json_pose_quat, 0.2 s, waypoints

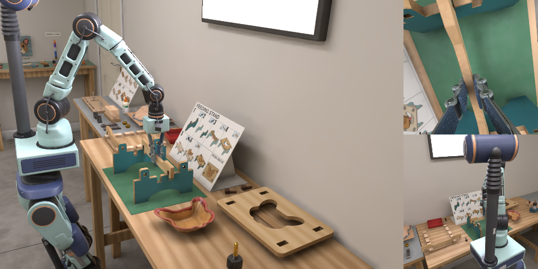R 406 -161 113, 1 1 -100, -100 -3 -1, 14. Base. Camera -100 -1533 768, 43 83 -35, 89 -45 4
{"arm": {"position": [0.406, -0.161, 0.113], "rotation": [0.005, -0.717, 0.698, -0.002], "gripper": 0.014}, "base": [0.000, 0.000, 0.000]}

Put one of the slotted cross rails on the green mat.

{"arm": {"position": [0.407, -0.162, 0.094], "rotation": [0.005, -0.717, 0.697, -0.003], "gripper": 0.000}}
